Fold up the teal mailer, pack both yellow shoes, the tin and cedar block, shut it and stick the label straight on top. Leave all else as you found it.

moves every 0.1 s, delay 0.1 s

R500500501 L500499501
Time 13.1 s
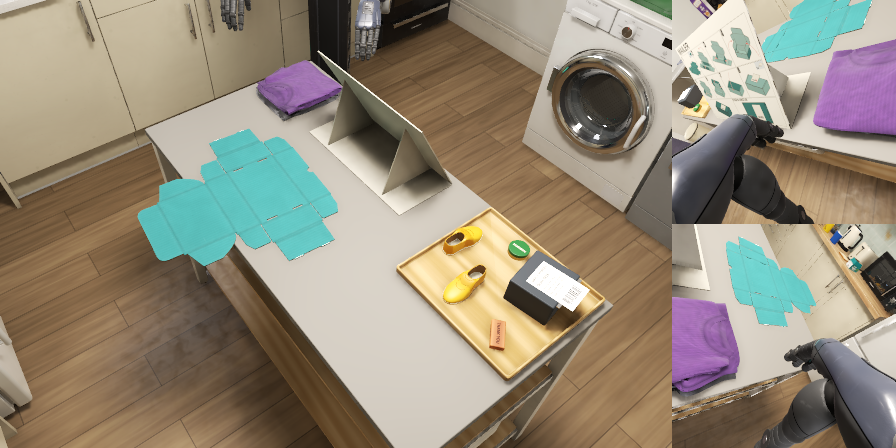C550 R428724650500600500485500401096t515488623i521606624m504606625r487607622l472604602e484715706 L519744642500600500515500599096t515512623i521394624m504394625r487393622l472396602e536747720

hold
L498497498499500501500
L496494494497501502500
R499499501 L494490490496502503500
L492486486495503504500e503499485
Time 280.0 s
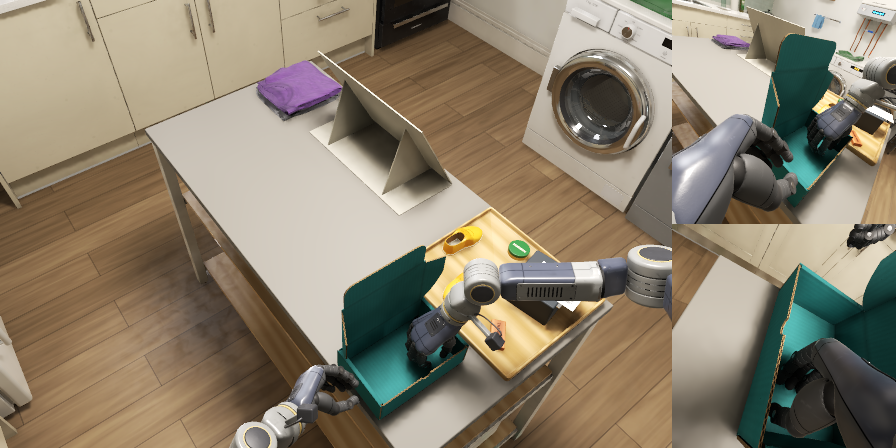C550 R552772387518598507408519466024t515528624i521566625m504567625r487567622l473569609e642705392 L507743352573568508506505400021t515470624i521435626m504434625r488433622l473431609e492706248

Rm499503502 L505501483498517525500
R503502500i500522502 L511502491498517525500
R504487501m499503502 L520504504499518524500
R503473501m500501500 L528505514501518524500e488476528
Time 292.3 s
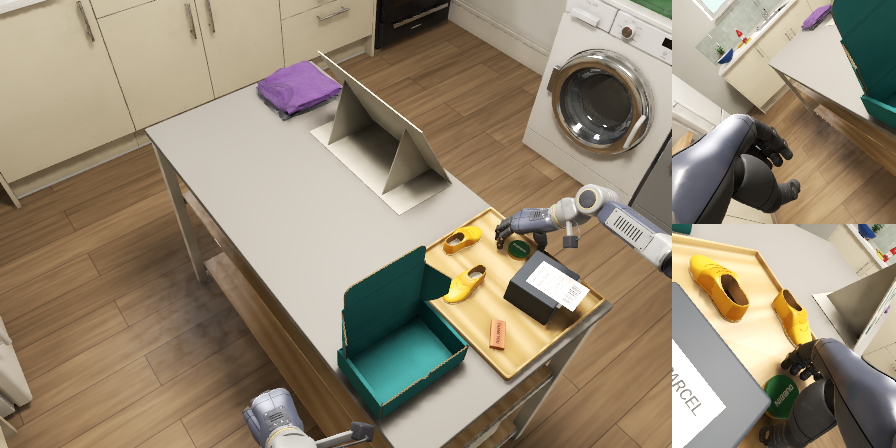C550 R611771459500600500409500541073t515503624i521591625m504591625r487591622l473593608e672707383 L478729334493599516541517410025t515473624i521433626m504434625r488433622l473431609e494683224

hold
hold
Rt500505500i500495500m500495500r500495500l500491501
hold
Rt500505500m500495500r500495500l500492501
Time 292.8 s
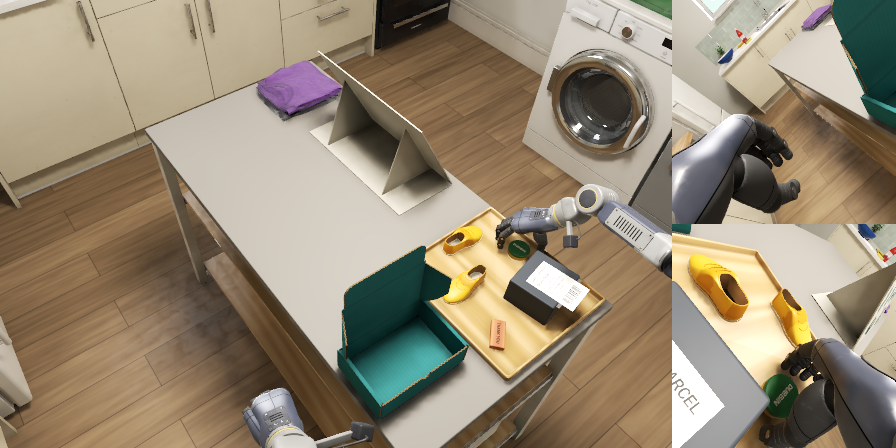C550 R612771459500600500409500541066t515506624i521587625m504588625r487587622l473585609e672707384 L478729334493599516541517410025t515473624i521433626m504434625r488433622l473431609e494683224

Rt500505500i500495500m500495500r500495500l500493500
Rt500505500i500495500m500495500r500495500l500494500
Rt500505500i500495500m500495500r500495500l500494500
Rt500504500i500495500m500495500r500495500l500494500
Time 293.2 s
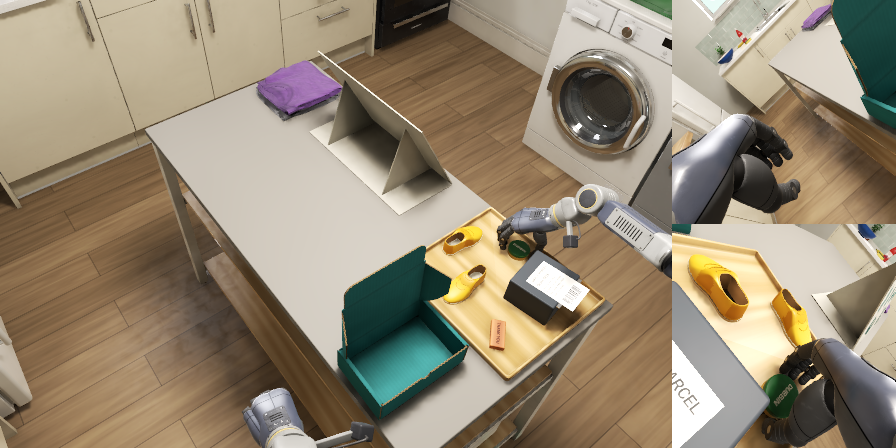C550 R612771459500600500409500541057t515511624i521582625m504583625r487582622l473578609e672707384 L478729335493599516541517410025t515473624i521433626m504434625r488433622l473431609e494683224

Rt500504500i500495500m500495500r500495500l500494500
Rt500504500i500495500m500495500r500495500l500494500
Rt500504500i500495500m500495500r500495500l500495500
Rt500499500i501500500m500495500r500495500l500495500
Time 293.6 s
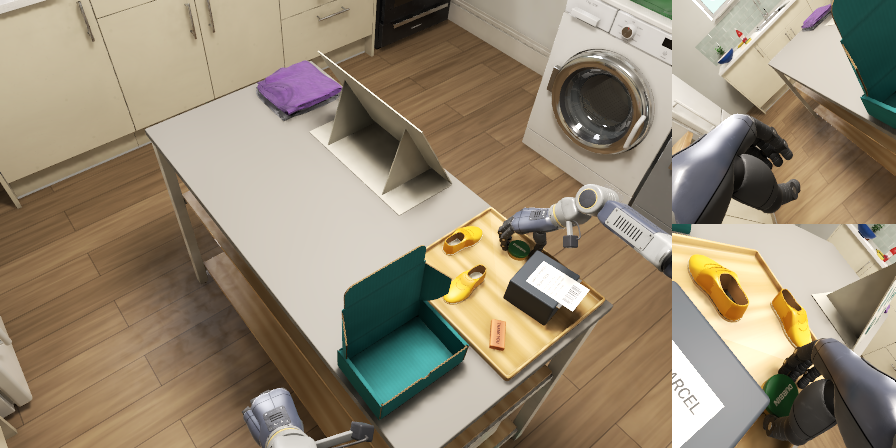C550 R612771459500600500409500541048t515514624i521577626m504577626r487576622l473571609e672707384 L478729334493599516541517410025t515473624i521433626m504434625r488433622l473431609e494683224

Rt500506499i500497499m500499499l500503500
Rt501514498i500494499m500499499
Rt501520497i499491499m500498499
Rm500496499
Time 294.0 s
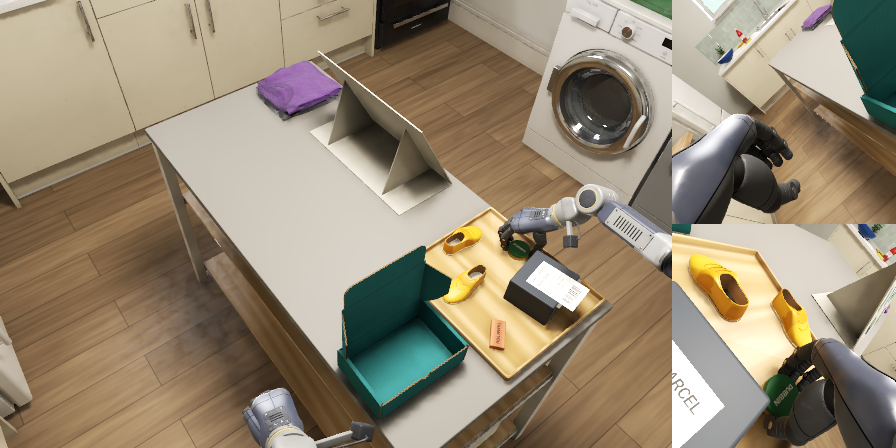C550 R612771459500600500409500541046t515516624i521577625m504577625r487572622l473573609e672707384 L478729335493599516541517410025t515473624i521433626m504434625r488433622l473431609e494683224

Ri500489499m500493499r500498500l499499500
Ri500488498
hold
hold
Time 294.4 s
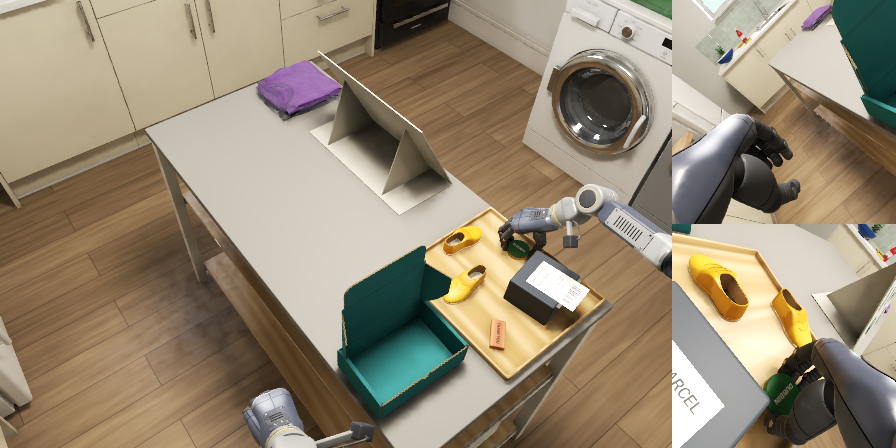C550 R612771459500600500409500541045t515517624i521577625m503577625r487570622l472572609e672707384 L478729335493599516541517410025t515473624i521433626m504434625r488433622l473431609e494683224

hold
hold
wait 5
R500496499
R500489499
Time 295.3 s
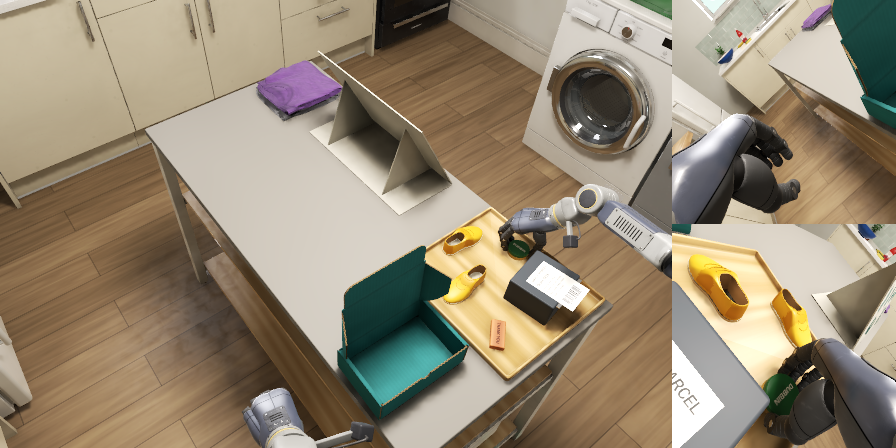C550 R611771459500600500409500541045t515516624i521576625m503577625r487570622l472572609e672707384 L478729335493599516541517410025t515473624i521433626m504434625r488433622l473431609e494683224

R501478499
R501467499
R501470499e507486504
R501484499
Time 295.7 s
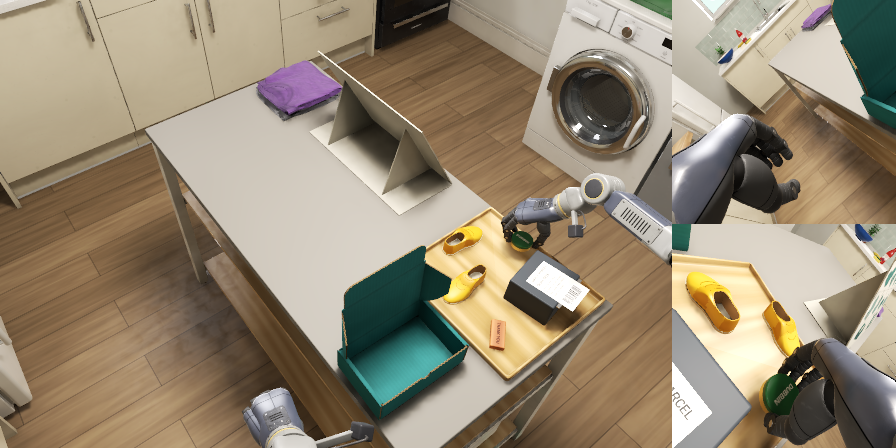C550 R612760459500600500409500541045t515516624i521576625m503577625r487570622l472572609e675703384 L478729334493599516541517410025t515473624i521433626m504434625r488433622l473431609e494683224

R500496499
hold
hold
hold
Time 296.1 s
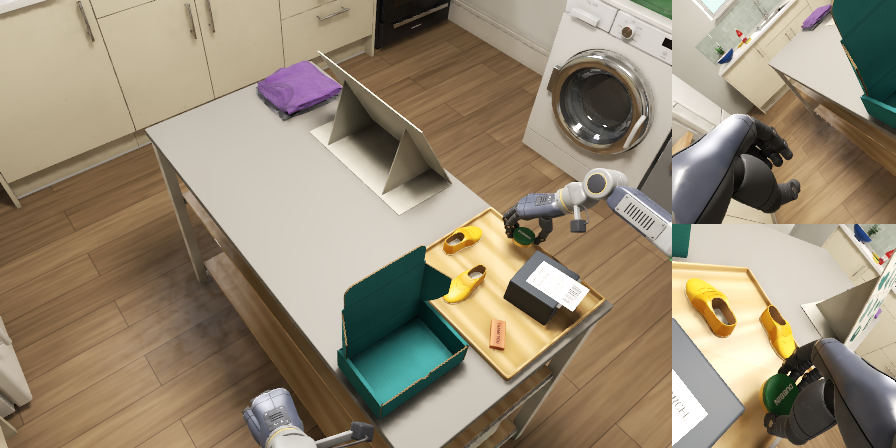C550 R612759459500600500409500541045t515516624i521576625m503577625r487570622l472572609e675702384 L478729335493599516541517410025t515473624i521433626m504434625r488433622l473431609e494683224

R494480486500502501500
R487462471501505501500
R484460462502507501500e527489487
R481469456501509502500e523491487
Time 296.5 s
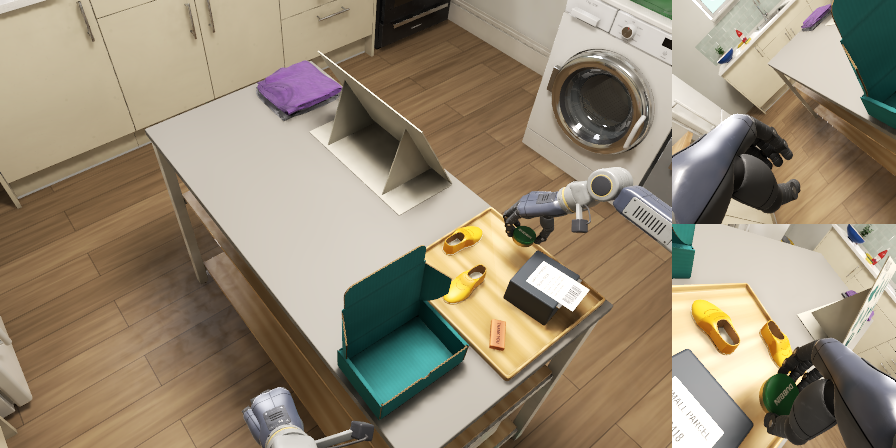C550 R607747449499600502411498546045t515516624i521576625m503576625r487570622l472572609e683699381 L478729335493599516541517410025t515473624i521433626m504434625r488433622l473431609e494683224

R476484447501510502500e518499485
R472496440501512502500e513507485
R470501436501512503500
R469501435502512503500
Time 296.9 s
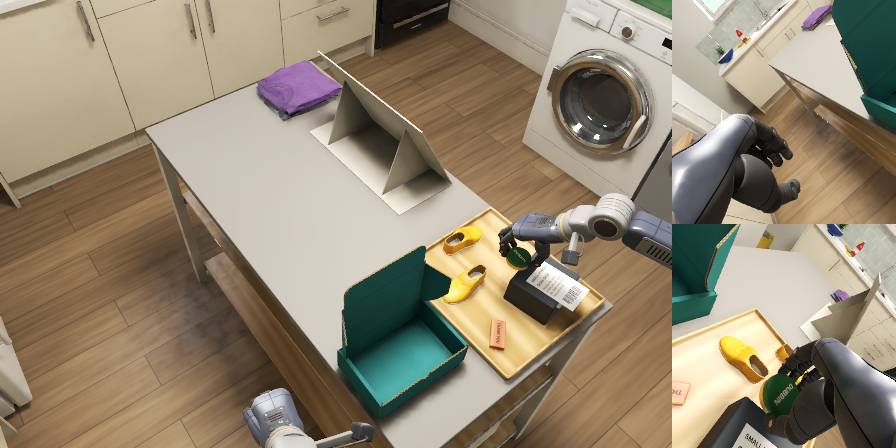C550 R596743425496600505421494561045t515516624i521576625m503576625r487570622l472572609e690702374 L478729334493599516541517410025t515473624i521433626m504434625r488433622l473431609e494683224

R470501435502513503500
R470500436502513503500
R469500438502512503500e466532502
R467501443501512502500e455530507
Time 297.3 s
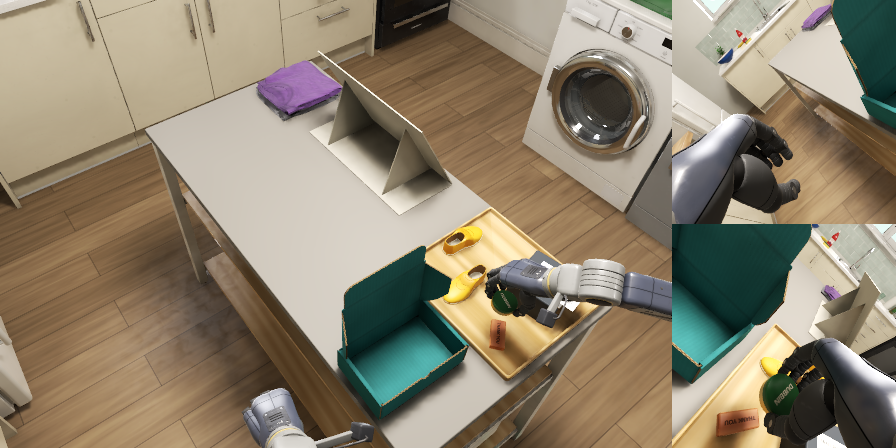C550 R582744397493599509434488574045t515516624i521576625m503576625r487570622l472572609e680716371 L478729334493599516541517410025t515473624i521433626m504434625r488433622l473431609e494683224

R459503461501509502500e442525513
R451505479501506501500t500517497m501493498e436517516
R448507487501504500500e436509515
R449506487500503501500e440503511
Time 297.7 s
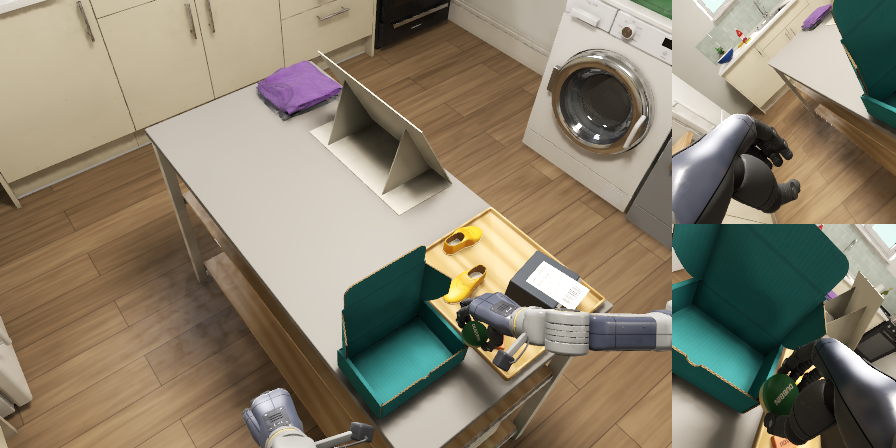C550 R562746385493599511443487581045t515516624i521576625m504576625r487570622l472572609e654724377 L477729334493599516541517410025t515473624i521433626m504434625r488433622l473431609e494683224

R452504486500501501500e446499508
R454503486e450496505
R455503487e453493502
R455504487e454491499
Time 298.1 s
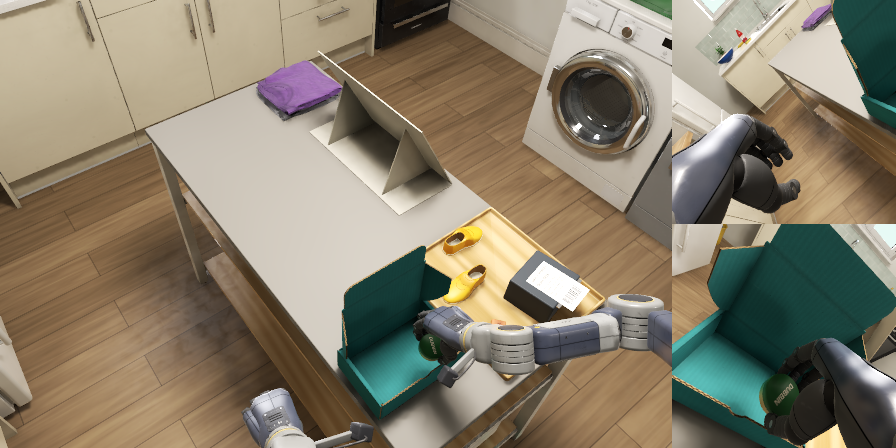C550 R541748379493599511444487582045t515516624i521576625m504576625r487570622l472572609e631722379 L477729334493599516541517410025t515473624i521433626m504434625r488433622l473431609e494683224

R455503487e455489497
R457505488e459490494
R468513495e473495493
R481521502e489501494
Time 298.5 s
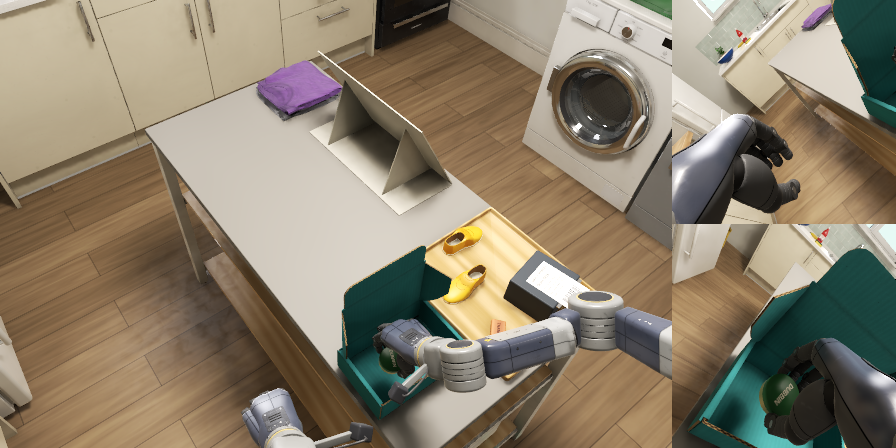C550 R523752374493599511444487581045t515516624i521576625m504576625r487570622l472572609e614719377 L477729334493599516541517410025t515473624i521433626m504434625r488433622l473431609e494683224

R490528508e498504495
R494531510
R497528509
R498524505
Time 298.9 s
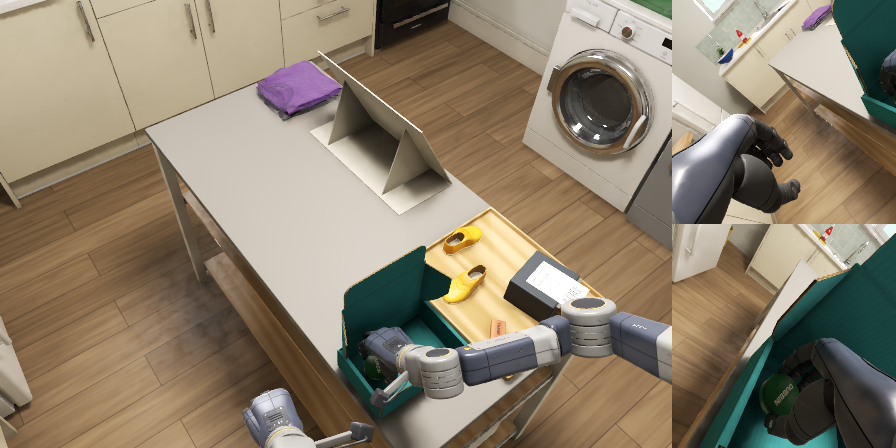C550 R519764377492599511443487581045t515516624i521576625m504576625r487570622l472572609e614721374 L478729334493599516541517410025t515473624i521433626m504434625r488433622l473431609e494683224

R499519502
R501515500
R502508500
hold
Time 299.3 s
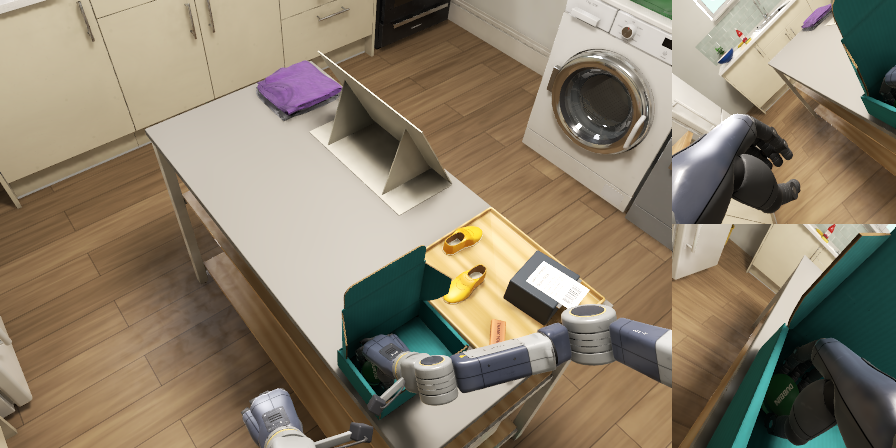C550 R519771378492599511443486581045t515516624i521576625m504576625r487570622l472572609e615723372 L477729334493599516541517410025t515473624i521433626m504434625r488433622l473431609e494683224

hold
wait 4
R501500500
hold
hold
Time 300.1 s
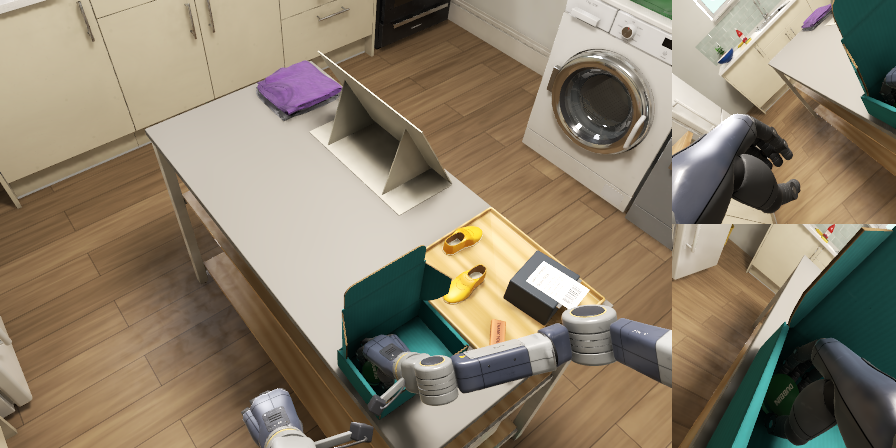C550 R519771378492599511443486581045t515516624i521576625m504576625r487570622l472572609e615723372 L477729334493599516541517410025t515473624i521433626m504434625r488433622l473431609e494683224

Rt501513498i499492499m500495499
Rt500504500i500497500m500498500
Rt500499500i500501500m500501500r500501500l500501500
Rt500498500i500502500m500502500r500503500l500503500
Rt500497500i500503500m500503500r500504500l500504500
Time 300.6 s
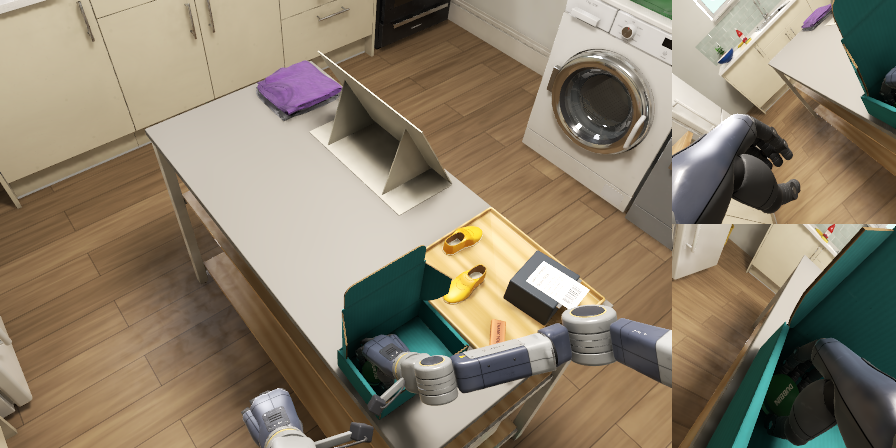C550 R519771378492599511443486581048t515515624i522578626m504577626r487571622l472573609e615723372 L477729334493599516541517410025t515473624i521433626m504434625r488433622l473431609e494683224

Rt500496500i500504500m500504500r500505500l500505500
R502499500t500496500i500504500m500504500r500511500l500511500
Rl500509500
hold
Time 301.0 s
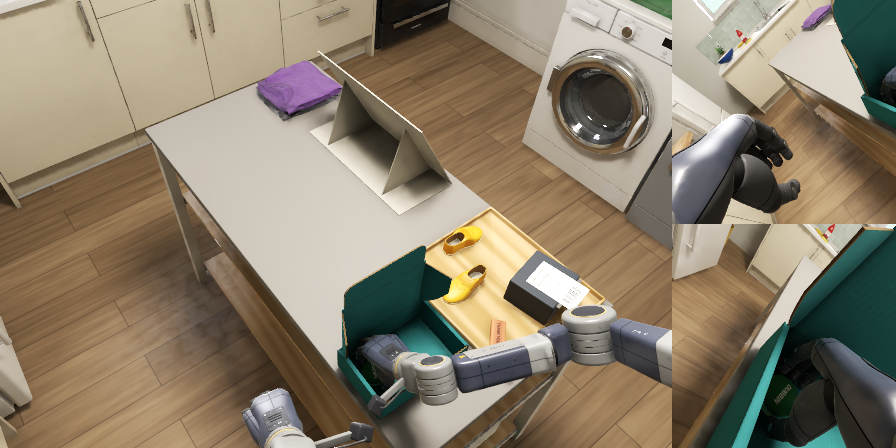C550 R519771378492599511443486581056t515511624i522582626m504582625r487579622l472582609e615723372 L477729334493599516541517410025t515473624i521433626m504434625r488433622l473431609e494683224

Rt501500500r500502500
hold
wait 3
R505470494t500495500i500505500m500505500r500504500l500505500e498492507
R512443489e499487513
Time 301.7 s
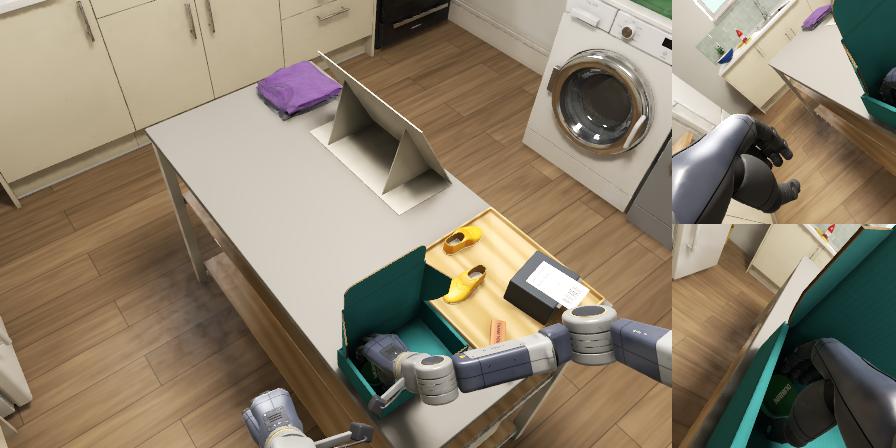C550 R520767377492599511443486581059t515510624i521584626m504583625r487584622l472587609e615722374 L477729334493599516541517410025t515473624i521433626m504434625r488433622l473431609e494683224

R527444492t500496500r500504500e511492514
R544461499t500499500e528501511
R559477509e548508508
R568488517e563511503
